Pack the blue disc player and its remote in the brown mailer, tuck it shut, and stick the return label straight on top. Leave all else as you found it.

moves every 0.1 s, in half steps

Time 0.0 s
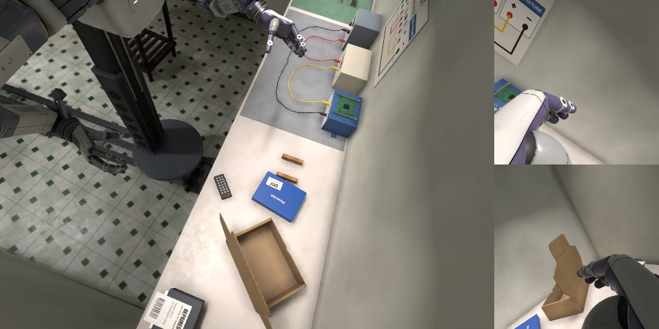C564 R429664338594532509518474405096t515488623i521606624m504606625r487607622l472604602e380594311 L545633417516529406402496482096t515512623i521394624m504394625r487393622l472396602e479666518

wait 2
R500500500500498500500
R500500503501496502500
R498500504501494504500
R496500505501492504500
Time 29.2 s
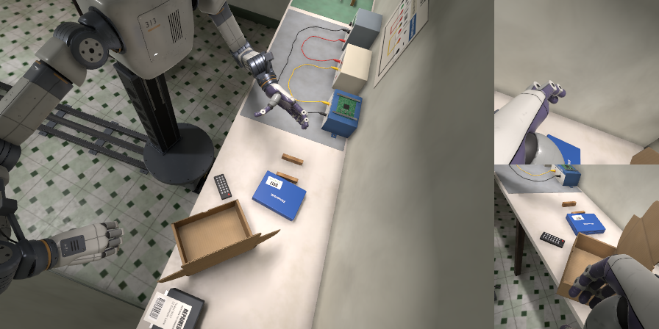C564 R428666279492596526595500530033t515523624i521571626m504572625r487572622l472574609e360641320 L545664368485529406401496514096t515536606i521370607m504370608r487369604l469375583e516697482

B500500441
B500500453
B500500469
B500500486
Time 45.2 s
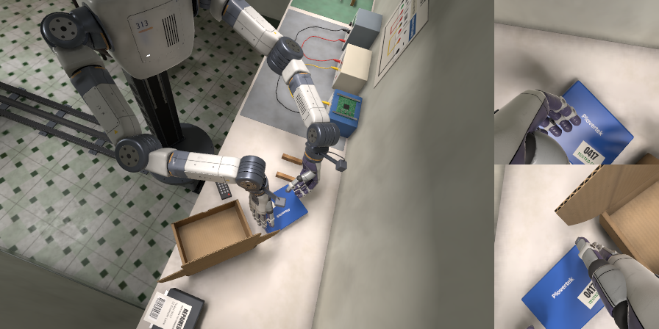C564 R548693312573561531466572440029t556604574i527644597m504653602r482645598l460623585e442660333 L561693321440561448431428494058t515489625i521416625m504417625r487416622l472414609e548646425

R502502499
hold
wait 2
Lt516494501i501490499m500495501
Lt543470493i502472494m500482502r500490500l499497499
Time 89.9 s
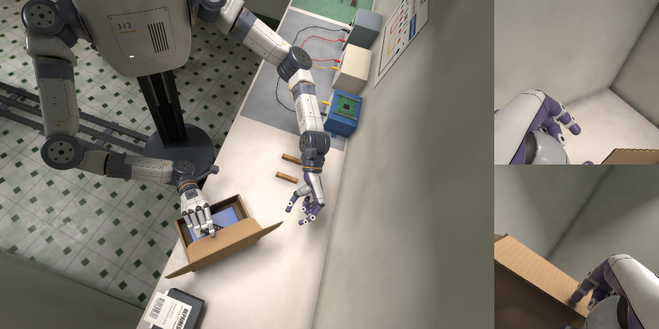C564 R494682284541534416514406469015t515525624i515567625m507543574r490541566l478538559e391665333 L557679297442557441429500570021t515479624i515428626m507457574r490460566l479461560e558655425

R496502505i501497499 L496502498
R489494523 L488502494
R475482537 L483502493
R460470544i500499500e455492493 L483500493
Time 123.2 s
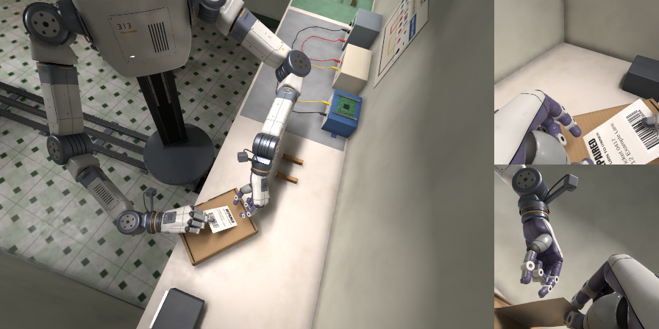C564 R492694294584553493554417515000t515540624i517550625m506545563r490543556l478541551e380683346 L515697305446579471453500588016t515475624i515431625m506457575r490460566l478461559e557655420

R488518494483500532500 L472518485
R492518496483500534500e470456465 L472520485
R496518498481500536500e473450463 L476520487
R499518498481500536500e480448462 L481522491
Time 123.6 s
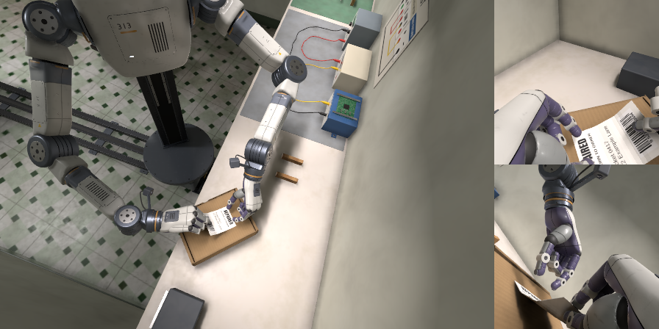C564 R490698293572568486569432523000t515540624i517550625m506545563r490543556l478541551e374676340 L510700303446579471453500588016t515475624i515431625m506457575r490460566l478461559e554657417

R501520502483500534500e489450464 L485522493
R504518502483500534500e496444464 L489520495
R508516504483500534500e502440464 L492520496
R508514504484500529500e507444468 L495520496
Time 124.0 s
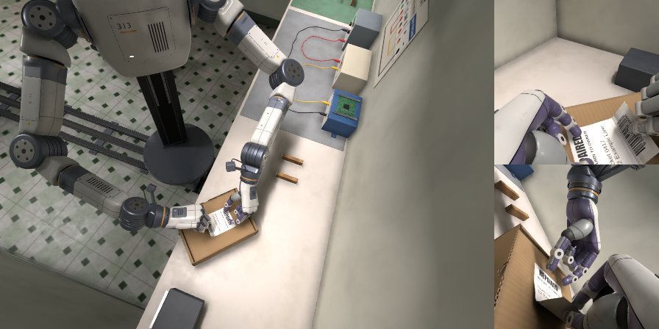C564 R490702293552582476584455531000t515540624i517550625m506545563r490543556l478541551e373665333 L508705302446579471453500588016t515475624i515431625m506457575r490460566l478461560e552659415

R507510503487500524500e509454474 L496520498
R504506502492500516500 L496516498
R503502500495500511500 L496514498
L496510498
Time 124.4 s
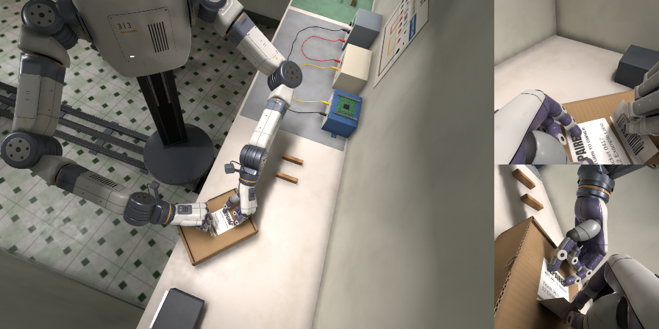C564 R490703293544585471588466533000t516540624i517550625m506545563r490543556l478541551e375658329 L507707301446579471453500588015t515475624i515432625m506457575r490460566l478461560e551661415

R502502499500500503500
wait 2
Li499499501
L497510500t499499500
hold
L498512501
L497514500
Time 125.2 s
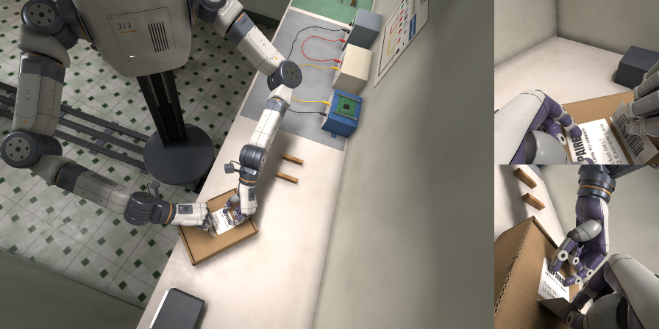C564 R490703294543585471588466533000t515540624i517550625m506545563r490543556l478541551e375658329 L507707301446579470453501588015t515475624i515433625m506457575r490460566l478461559e550661415

L489514495
L479514491i499498501
L472514488i499497501
L471514487t500501500
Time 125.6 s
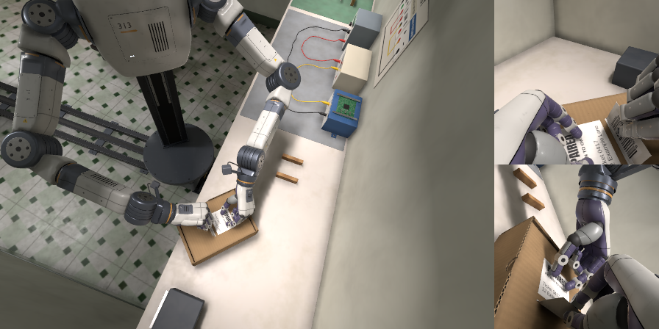C564 R491703294543585471588466533000t515540624i517550625m506545563r490543556l478541551e375658329 L505707300446578470453501588014t515474624i515433625m506457575r490460566l478461560e549662413

L469514488i499496501
L472514488i499496500
L473514490i499496500
L476514490i499496500
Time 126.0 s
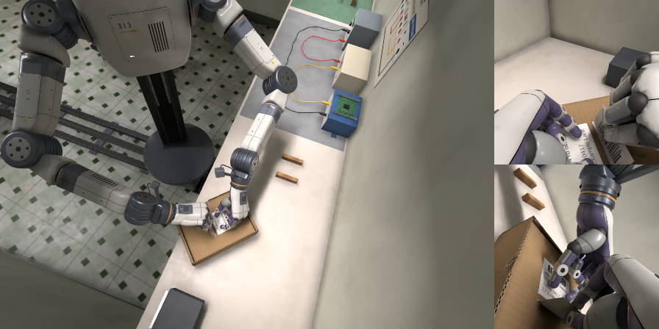C564 R491703294543585471588466533000t515540624i517550625m506545563r490543556l478541551e375658329 L500707297446578470453501588015t515475624i515433625m506457575r490460566l478461560e546664410

L483514493
Li499496501
hold
hold
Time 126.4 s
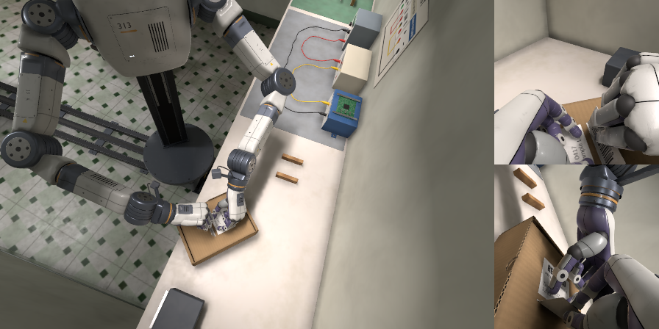C564 R490703294543585471588466533000t515540624i517550625m506545563r490543556l478541551e375658329 L498707296446579470453501588015t515475624i515432625m506457575r490460566l478461560e545664409

Rt501504498i501495498
Rt500501500i500501500 Lt500499500
Rt500498500i500502500 Li499495501
Rt500496500i499504500
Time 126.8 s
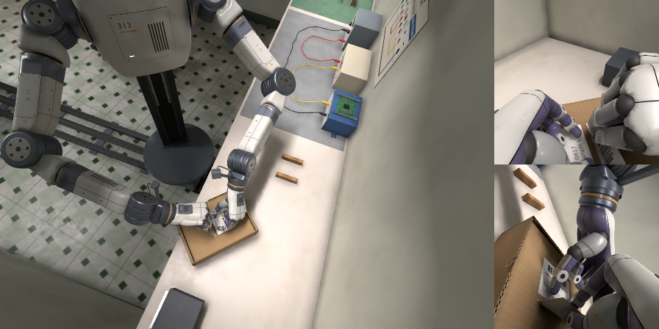C564 R490703294543585471588466533000t515539624i517552625m506545563r490543556l478541551e375658329 L498707296446579470453501588015t515474624i515432625m506457575r490460566l478461560e545664409

Rt500491500i498511500m500499503r500499502l500499501
Rt500490500i498510500m500497504r500497503l500499504
Rt500491500i499506500m500499504r500498506l500499503 Lt500501500
Rm500498505r500499504l501499505
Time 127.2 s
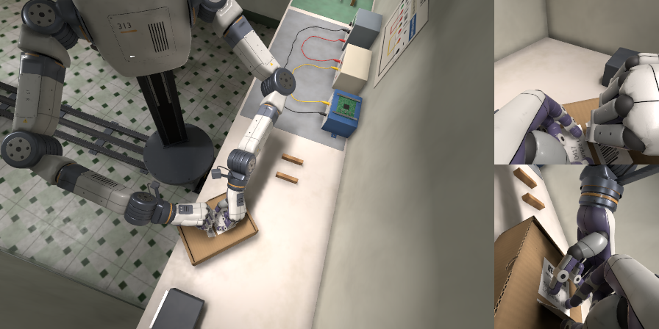C564 R491704294543585471588466533009t515528624i515561625m506543567r490540559l478540554e375658329 L498707296446578470453501588015t515474624i515432625m506457575r490460566l478461559e545664409

R496500498t501496500i500501500m500500507l501499504
R491498494r500500502l501499504
R484498492t501502500i500501500m500500502r500500502l500500502
R480496490t500503500m500501502r500500502l500500502 L496512501i498494501
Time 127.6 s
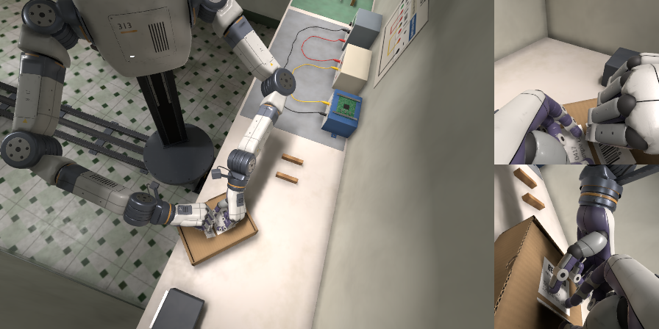C564 R490704293544585471588466533011t516527624i516562625m507543573r490540563l479539559e374658329 L498707296446578470453501588015t515475624i516432625m506457575r490460566l478461560e545664409

R480494490t499503499i500497499m500501501r500500503l500500501 L498512501
R482492488t499501500i500501500
R486494490t499501500
R494500495
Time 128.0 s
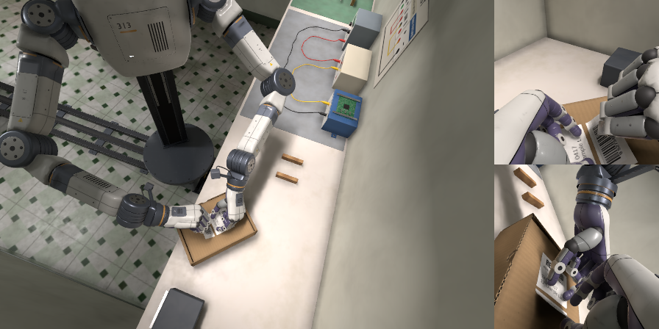C564 R486702291544585471588466533008t516530624i516562625m507544574r490540566l479539560e372658329 L497707296446578470453501588016t515475624i515431626m506457575r490460566l478461560e545664409

hold
Li498497500
hold
hold
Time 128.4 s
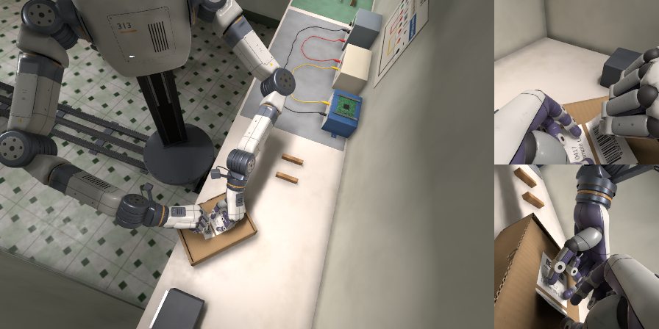C564 R486702291544585471588466533008t515531624i516563625m507544574r490540566l479539560e372658329 L497707296446578470453501588016t515475624i515431626m506457575r490460566l478461560e545664409

hold
R486486498t499497500i499503500
R470470497t499493500i499507500 Li498497500
R452452498t500492500i500508500
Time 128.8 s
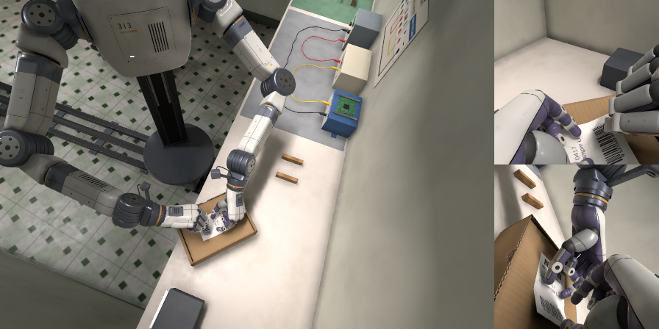C564 R483700291543585471588466533012t515528624i515566625m507544574r490540566l479539560e369656329 L497707296445578470453501588016t515475624i515431625m506457575r490460566l478461560e545664409

R441444503
R426440514t500489500i500511500e419458507 Li499498501
R417442525t500494500i500505500e409456514
R416446531t500486500i500513500
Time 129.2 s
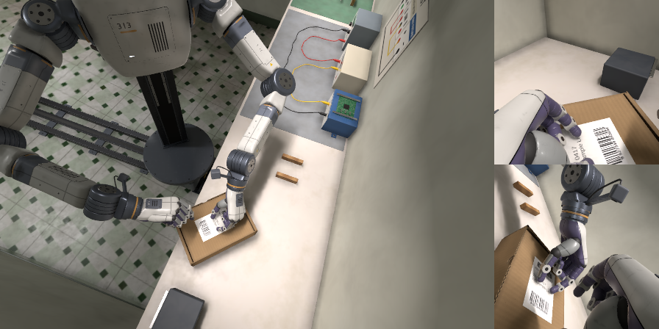C564 R470688294543585470588466533028t515517624i515577625m507544574r490540566l479539560e354649330 L497707296446578470453501588016t515475624i515431626m506457575r490460566l478461560e545664409

R427452528t500495500i500504500 L501514502
R445464520t500489500i500510500
R464478511
R483490504i500506500 Li498499500
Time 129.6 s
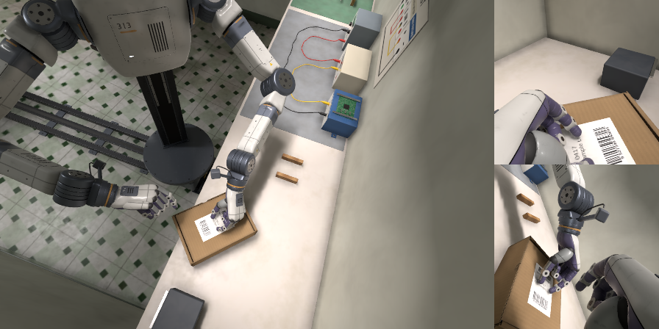C564 R458681298544585470588466533042t515508624i515586626m507544574r490540566l479539560e342644334 L497707296446578470453501588016t515475624i515431626m506457575r490460566l478461560e545664409

Rt500498500
hold
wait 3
L501514502
L493514497i499499500
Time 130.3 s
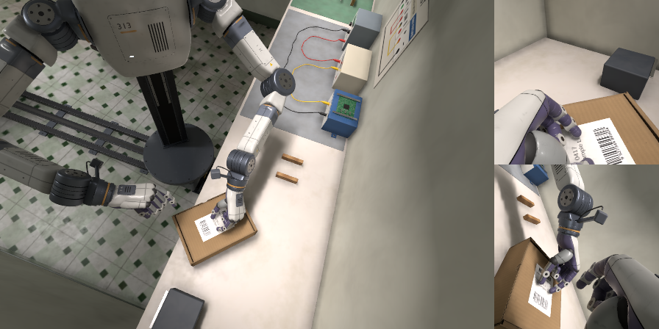C564 R457680298543585471588466533048t515504624i515589625m507544574r490540566l479539560e341644334 L497707296446578470453501588016t515475624i515431626m506457575r490460566l478461560e545664409

L483512493
L473512490
L469512488
L471512487
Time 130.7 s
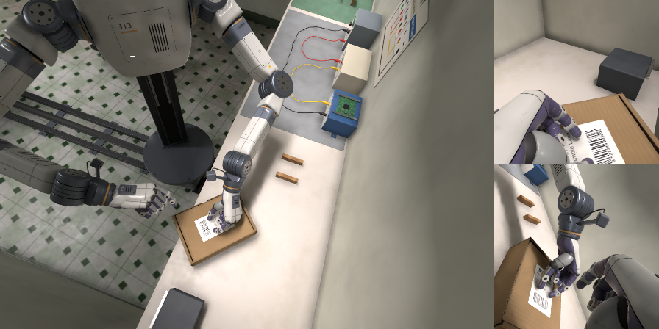C564 R457680298543585471588466533048t515504624i515589625m507544574r490540566l479539560e341644334 L495707295446578470453501588015t515475624i515432625m506457575r490460566l478461560e542665406

L472510488
L472510488
L473510487
L473510487i500497501
